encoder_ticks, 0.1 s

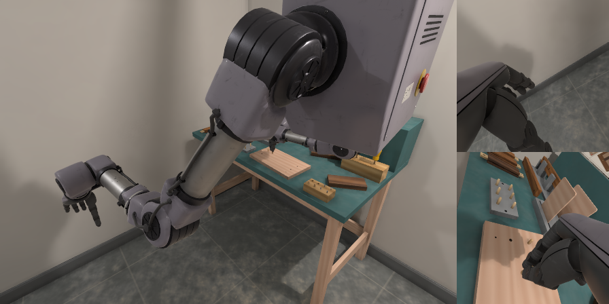R joints 3 14 82 -14 -55 47, 496 -442 88, 5 -4 -100, 77 -63 6, 0, tips 15 38 125, 21 49 125, 5 53 126, -12 41 59, -27 38 54. L joints 21 20 75 22 -60 -6, 592 425 148, 0 0 -100, -100 0 0, 96, tips 15 12 123, 26 -105 124, 5 -106 125, -16 -106 122, -40 -102 103. Torso joints 608. Base. Camera -154 489 669, 65 -60 -47, -70 -72 -4
2088,2209,2981,1885,1421,2587,0,15,38,125,21,49,125,5,53,126,-12,41,59,-27,38,54,2289,2273,2899,2299,1367,1981,96,15,12,123,26,-105,124,5,-106,125,-16,-106,122,-40,-102,103,608,0,0,2048

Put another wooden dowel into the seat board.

2193,2204,2837,1884,1486,2553,0,16,46,123,21,48,125,5,50,124,-12,41,59,-27,38,54,2289,2274,2898,2300,1366,1980,96,15,12,123,26,-105,124,5,-106,125,-16,-106,122,-40,-102,103,608,0,0,2048
